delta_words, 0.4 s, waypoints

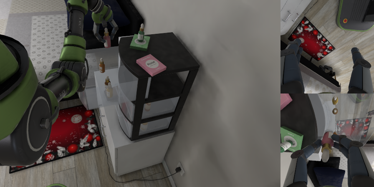R -113 508 810, 13 99 5, -93 14 -33, 24, tips 0 -21 145, 12 19 146, -12 20 146. L -457 976 600, 0 100 0, -44 0 -90, 126, tips 0 75 145, 12 -74 147, -12 -74 147. Camera 1779, 7 74 67, 100 -9 0

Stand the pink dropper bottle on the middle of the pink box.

R right 169 up 4 near 66 tipaway 0 close 15t500511497i500491497m500489496 L right 0 tipaway 0
